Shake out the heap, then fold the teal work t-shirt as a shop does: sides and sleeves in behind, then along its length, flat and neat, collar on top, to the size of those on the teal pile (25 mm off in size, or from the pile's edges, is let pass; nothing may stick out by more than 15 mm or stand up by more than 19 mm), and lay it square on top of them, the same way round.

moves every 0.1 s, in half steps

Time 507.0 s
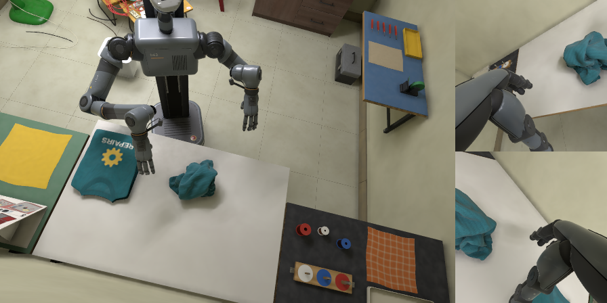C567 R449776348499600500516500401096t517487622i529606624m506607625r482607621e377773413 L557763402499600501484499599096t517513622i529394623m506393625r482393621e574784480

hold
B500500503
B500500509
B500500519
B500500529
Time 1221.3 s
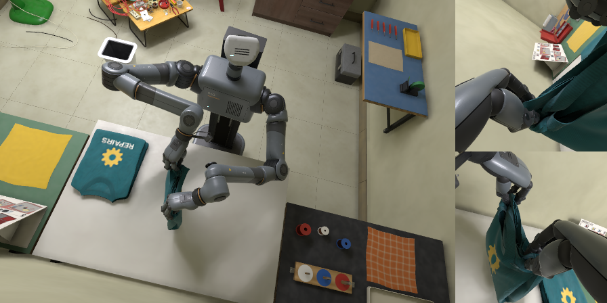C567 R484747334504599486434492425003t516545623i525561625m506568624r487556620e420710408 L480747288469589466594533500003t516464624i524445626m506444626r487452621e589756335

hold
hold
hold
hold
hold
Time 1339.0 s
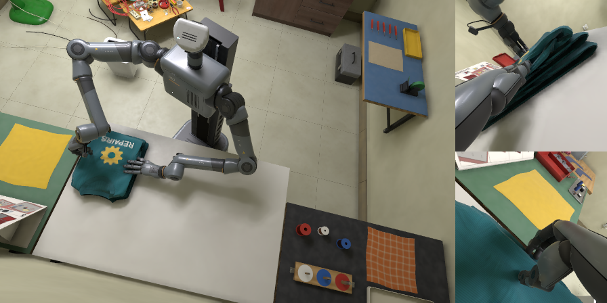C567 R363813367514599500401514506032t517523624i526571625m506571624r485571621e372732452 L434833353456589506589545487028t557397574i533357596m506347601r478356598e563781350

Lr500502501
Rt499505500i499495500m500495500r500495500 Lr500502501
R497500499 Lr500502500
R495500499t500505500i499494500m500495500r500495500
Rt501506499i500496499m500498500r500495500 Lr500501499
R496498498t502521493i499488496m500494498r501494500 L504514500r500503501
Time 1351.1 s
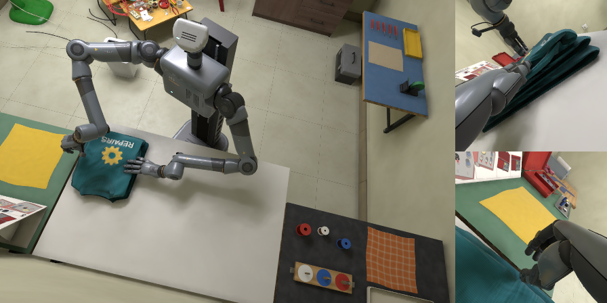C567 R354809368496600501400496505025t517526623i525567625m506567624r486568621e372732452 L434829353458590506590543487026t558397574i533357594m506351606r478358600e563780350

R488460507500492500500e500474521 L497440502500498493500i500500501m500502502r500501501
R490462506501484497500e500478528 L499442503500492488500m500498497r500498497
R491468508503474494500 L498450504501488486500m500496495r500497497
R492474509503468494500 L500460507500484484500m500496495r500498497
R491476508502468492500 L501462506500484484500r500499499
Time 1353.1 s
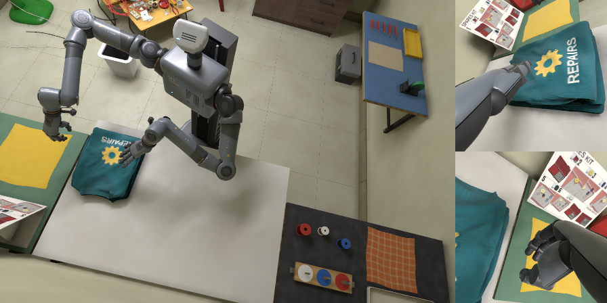C567 R350785380509597520451522416025t517526623i525567625m506567624r486568621e375717478 L437793363509599505591490540028t558397574i533358596m506347601r478356597e535777341

R505482513508468498500e503490501 L499472510506486487500
R505482513508468498500e502488496 L499472510507486489500
R505482513509468499500 L501472509507484489500e466474489
R505482513509468499500 L500474512506484487500e469460483
R505480513508468498500 L500474512506484487500e471454482
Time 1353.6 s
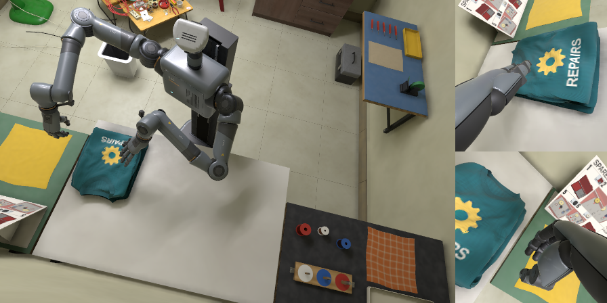C567 R351780384502595530479530407025t517526623i525567625m506567624r486568621e376715478 L438786366520597514582476552028t558397574i533358596m506347601r478356597e525771338

R506482515510470497500 L499474510507484489500e474452483
R507484517511470498500 L499474510507484489500e477452483
R506482515509468499500 L499474510508484486500e476452486
R509482516508468498500 L499474510508484486500e477450488
R509484516508468498500 L498474513507486489500e476448491
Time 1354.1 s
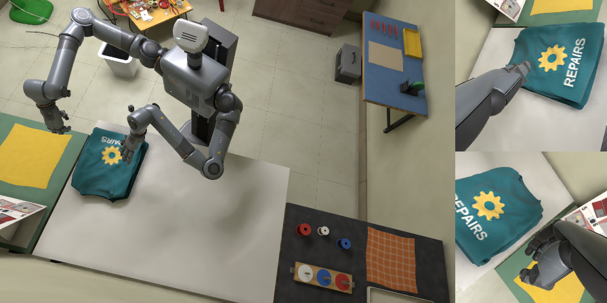C567 R353775389493592538511538408025t517526623i525567625m506567624r486568621e376714478 L438778369529592525568462562028t558397574i533358596m506347601r478356597e518757334

R509484516508470498500 L497476511507486489500e483454491
R508486514506476499500 L498480508506488490500e485462495
R506490510504482500500 L500486507503490494500e491472496
Le495482499
R501498502502498499500
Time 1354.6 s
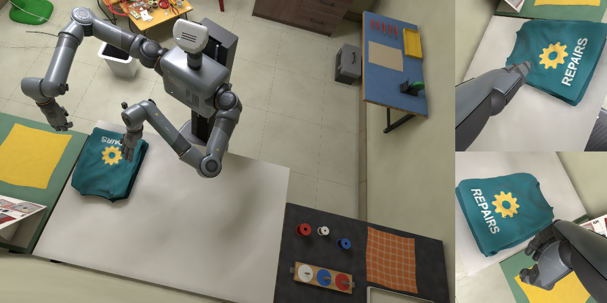C567 R354772391487591540526542413025t517526623i525567625m506567624r486568621e376713477 L437774371533589531560455566028t558397574i533358596m506347601r478356597e515748333

R500500500 L500498500
hold
hold
L500500500t509506503i500504504m500501502
Lt522529518i498514514m500511510r501505505
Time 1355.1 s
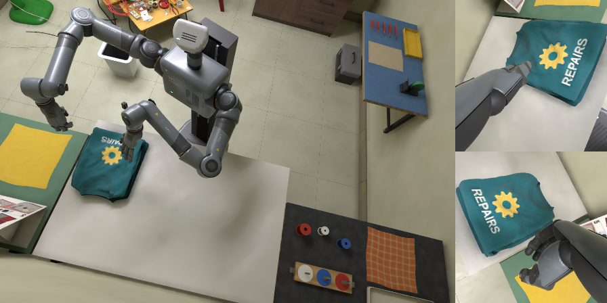C567 R354772391488591540527542413025t517526623i525567625m506567624r486568621e376713477 L437774371532589531560455566029t563400575i533360599m506348602r478356597e515748333

Lt516559536i497523520m500523517r501513512
Lt485582545i497529521m500534518r503528520
Lt440589530m500532512
Lt446555514i499513506m500521506r502517509
Lt468531498m500510502r501512504
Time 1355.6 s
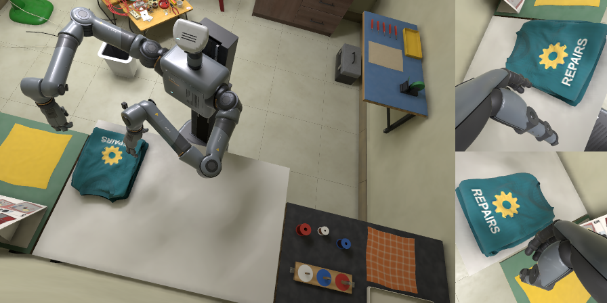C567 R354772391488591540527542413025t517526623i525567625m506567624r486568621e376713477 L437774371532589531560455566096t525505624i529393623m506391624r481386619e515748333

Lt487511497i500502501r501508503
hold
hold
hold
R499504494498508501500r500498500
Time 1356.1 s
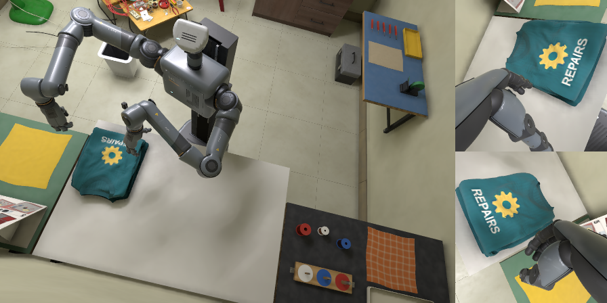C567 R354772391488591540526542413025t517526623i525567625m506567624r486568621e376713477 L437774371532589531560455566096t517513622i529394623m506393624r482393621e515748333

R497510488497516502500t500507498i500496499m500498499
R498514480496524500500t500501500i500498500m500498500
R498516476494528501500t500506499i500497500m500498500
R497518474494530501500t501514496i499493498m500496499
R498518473494532501500t500501500i500499500m500499500
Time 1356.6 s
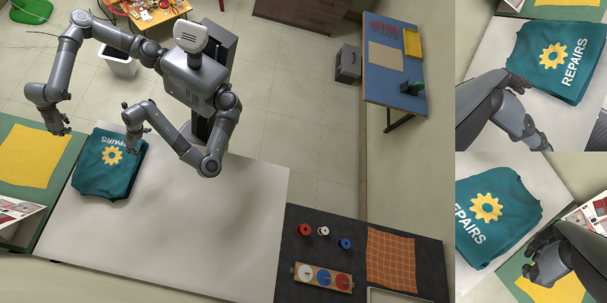C567 R354776385497592538503538408008t517537621i525561623m506563624r486566621e376714475 L437774371532589531560455566096t517513622i529394623m506393624r482393621e515748333

R499518475492532502500t500494502i500503501m500501501
R499520475491532501500t499491503m500502501
R498520476493532500500
R499518478494532501500
R500518477494532501500
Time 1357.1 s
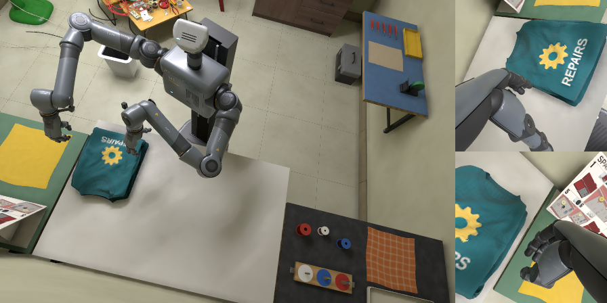C567 R353782378507595531474532409020t517529624i525565625m506565625r486566621e375716473 L437774371532589531560455566096t517513622i529394623m506393624r482393621e515748333

R502518476492532502500
R501520478492530502500
R501520478494530501500
R501518478494532501500
R500518477494532501500e498500485
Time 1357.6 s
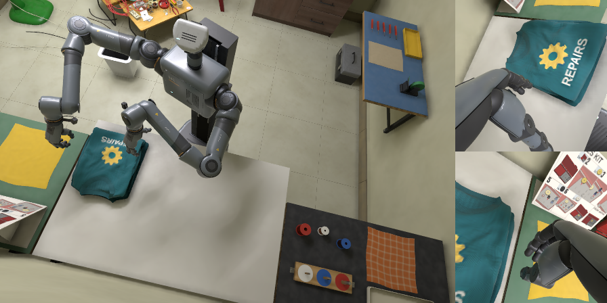C567 R354787371513597522447526419020t517529624i525565625m506565625r486566621e374718470 L437774371532589531560455566096t517513622i529394623m506393624r482393621e515748333

R501520478494532501500
R503518477495532503500
R503518477498532504500
R503516477499532505500
R505516476497532506500
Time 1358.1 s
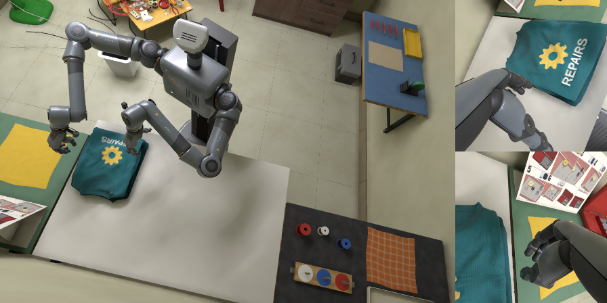C567 R355792365516598515426522436020t517529624i525565625m506565625r486566621e373720463 L437774371532589531560455566096t517513622i529394623m506393624r482393621e515748333

R506518474496532505500
R504518475498532504500
R505518476498532504500
R506518478498532504500
R507518480499532505500
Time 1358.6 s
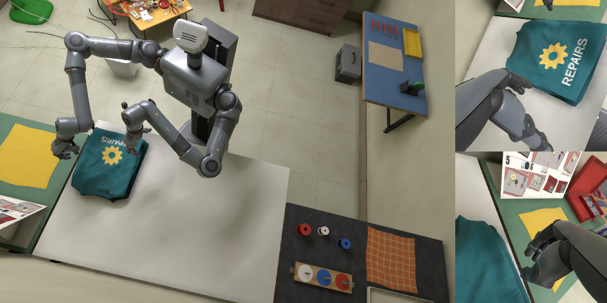C567 R356797358515599508409517461020t517529624i525565625m506565625r486566621e373723454 L437774371532589531560455566096t517513622i529394623m506393624r482393621e515748333

R508520482499532505500e504506463
R510524485498532504500
R509526488498532504500
R508530491499532505500
R509538492499532505500
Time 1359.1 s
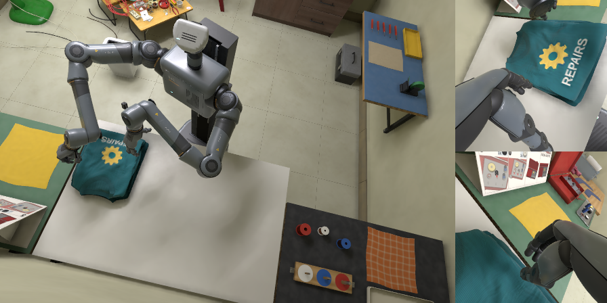C567 R358805354512599501401512494020t517529624i525565625m506565625r486566621e374727444 L437774371532589531560455566096t517513622i529394623m506393624r482393621e515748333

R510546494499530503500
R507544496499520503500
R502532499
R498516501
hold
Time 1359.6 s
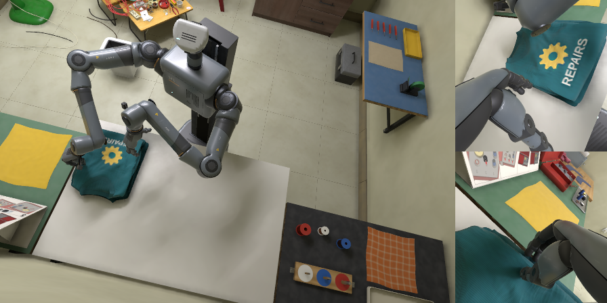C567 R359813353510600499401510506020t517529624i525565625m506565625r486566621e375732439 L437774371532589531560455566096t517513622i529394623m506393624r482393621e515748333

hold
hold
hold
hold
R503498501
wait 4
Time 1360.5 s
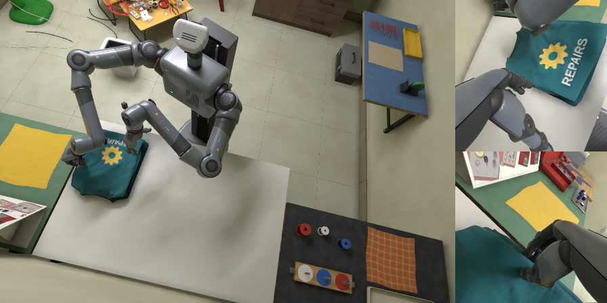C567 R359813353510600499401510505020t517529624i525565625m506565625r486566621e375732439 L437774371532589531560455566096t517513622i529394623m506393624r482393621e515748333

R500500500500500504500
R503502501501500509500
R504504500502500511500
R502506499502500511500
R502506499501500513500e505498485
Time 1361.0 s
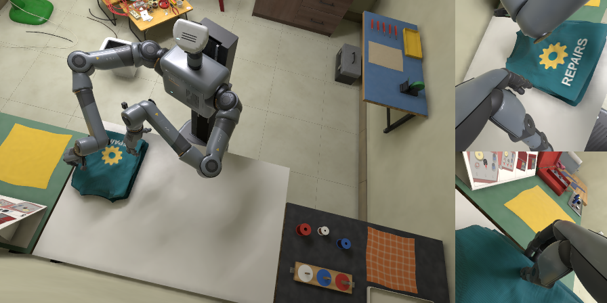C567 R360814353503600500400503505020t517529624i525565625m506565625r486566621e375733437 L437774371532589531560455566096t517513622i529394623m506393624r482393621e515748333

R503504501500500512500
R503500501501500506500
R500500500
hold
hold
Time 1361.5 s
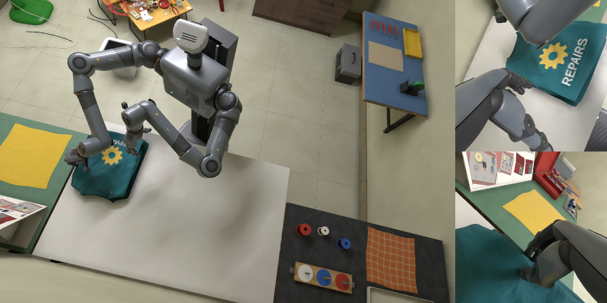C567 R360814353497600501400497505020t517529624i525565625m506565625r486566621e376732436 L437774371532589531560455566096t517513622i529394623m506393624r482393621e515748333

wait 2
Rt500504500i500497500m500497500r500497500
R500500500499500498500t500506500i500495500m500495500r500495500
Rt500506500i499495500m500495500r500495500
Rt500506500i499494500m500495500r500495500
R501500502499500498500t500506500i499494500m500495500r500495500
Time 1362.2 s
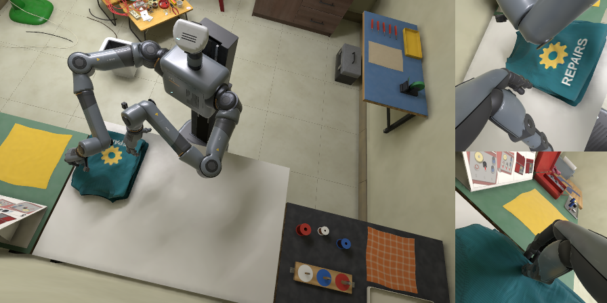C567 R360814353498600500400498505007t517535624i525559625m506559625r486559621e376732436 L437774371532589531560455566096t517513622i529394623m506393624r482393621e515748333

Rt500506500i499494500m500495500r500495500
R500498500501500497500t500506500i499494500m500494500r500495500
Rt500507499i499493499m500494499r500495500
Rt500509499i499492498m500494499r500494500
R503500501499500498500t500505498i499494498m500493499r501494500
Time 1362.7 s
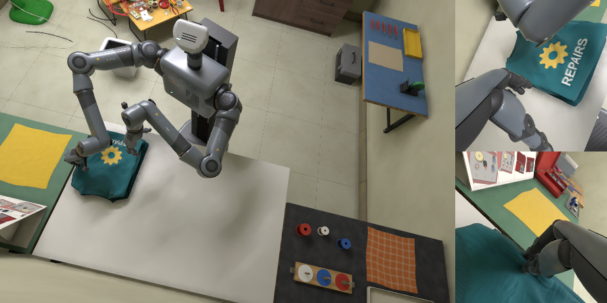C567 R360814353500600500400500505000t516537625i524554626m506553625r487552621e376732436 L437774371532589531560455566096t517513622i529394623m506393624r482393621e515748333

Rt501514495i499491497m500496498
Rt504531487i499482493m500491495
Rt507545477i498475488m500488493
Rt508548473i498472485m500487492
Ri498472486
Ri498473486
Rm500485492
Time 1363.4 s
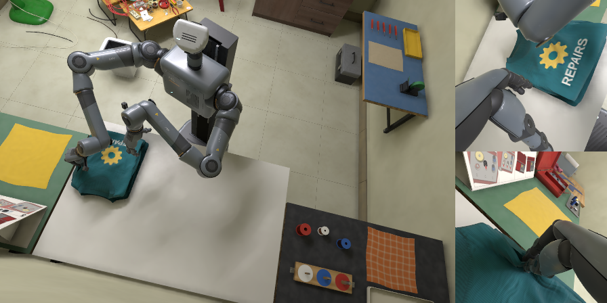C567 R360814353500600500400500505000t515540624i524552625m506553625r487548621e375732437 L437774371532589531560455566096t517513622i529394623m506393624r482393621e515748333

hold
R498500501
R496498500
R496498500
R494496501
R491494501
R491494501
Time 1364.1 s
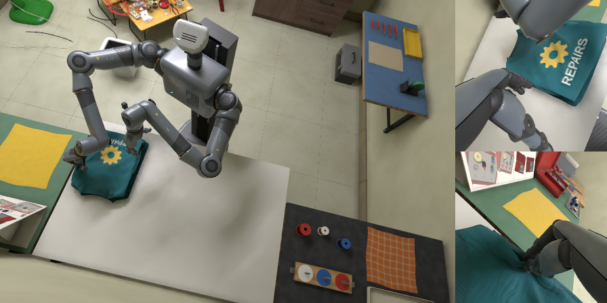C567 R359813353500600500400500505000t515540624i524552625m506553625r487548621e375732437 L437774371532589531560455566096t517513622i529394623m506393624r482393621e515748333

R493494500t509544474
R493494500
R494496501
R494496501
hold
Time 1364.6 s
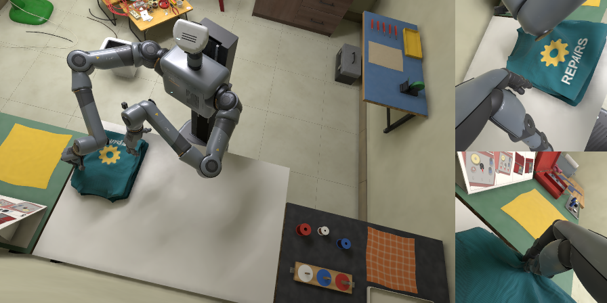C567 R357812353500600500400500505000t515540624i524552625m506553625r487548621e375731438 L437774371532589531560455566096t517513622i529394623m506393624r482393621e515748333

hold
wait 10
R500504500
R500506500
hold
hold
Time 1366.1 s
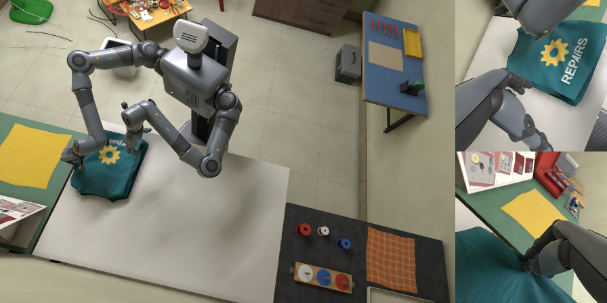C567 R357812353500600500400500505000t515540624i524552625m506553625r487548621e375732438 L437774371532589531560455566096t517513622i529394623m506393624r482393621e515748333

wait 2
R498500501
R496502500501500502500t507534482i499482491m500491494r500504500
R494500501t503509495i500499498m500503498r499512501
R494500501501500502500t502489499i501514500m500513499r499514500
R496500500499500503500t502484500i501515499m500513500r499516500
R496500500499500503500t502482500i501515499m500511500r499509499
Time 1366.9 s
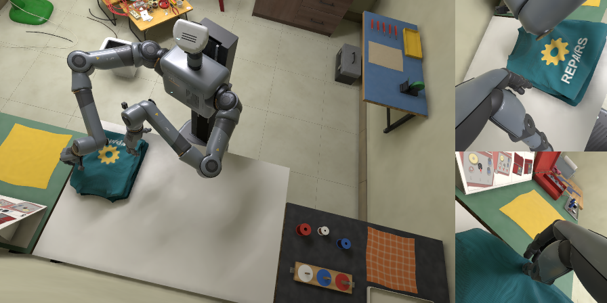C567 R355813354499600501400499505007t516537623i525559625m506562624r486560621e375732438 L437774371532589531560455566096t517513622i529394623m506393624r482393621e515748333

R496500500499500503500t501491500i501506499m500504500
R496500500t500498500i500501500r500501500
R496500500501500502500m500499500r500501500
R496500500502500503500t500502500
Rt500501500i500499500
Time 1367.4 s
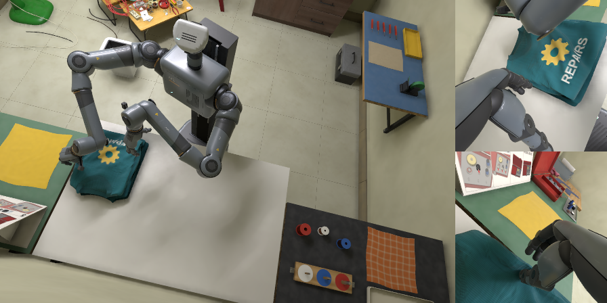C567 R354813354496600501400496505026t517525623i525568624m506568624r486568621e375732437 L437774371532589531560455566096t517513622i529394623m506393624r482393621e515748333

hold
hold
R495478503t500494500i501507500m500507500r499507500
R489458504t500488500i501512500m500513500r499512500
R485452506499492498500t500484500i502516500m500516500r499514500 Le503492498
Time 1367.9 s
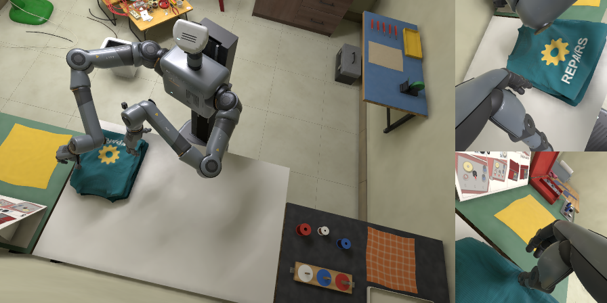C567 R352807354496600501400496505043t517517623i526577624m506577624r485577621e375730439 L437774371532589531560455566096t517513622i529394623m506393624r482393621e515748333

R485456511500482496500t500482500i502517500m500517500r499516500
R486460512501476495500t500482500i502517500m500517500r498517500 L503500498e509484495
R489468513503470494500t500483500i502517500m500517500r499515500 L503500498e512480493
R489472513504468491500t500484498i501512500m500516500r498517500 L505498497e510476494
R491476517502468492500i501507499 L507496496e513480495
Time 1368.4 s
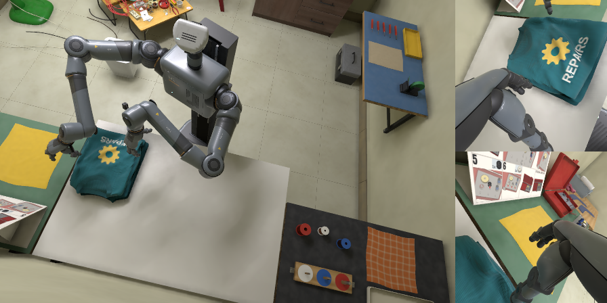C567 R349798358502600503402503479096t517490623i529603624m506604625r482604621e373724449 L438774371533589531560455566096t517513622i529394623m506393624r482393621e517743332

R492478518503466494500i500504499 L507496496e513480495
R493482520503466494500 L510498497e511480496
R496484521502468492500 L510498497e511482496
R496482521502468492500e501484538 L509496495e513480495
R498482520502468492500e503480533 L509496495e514480496
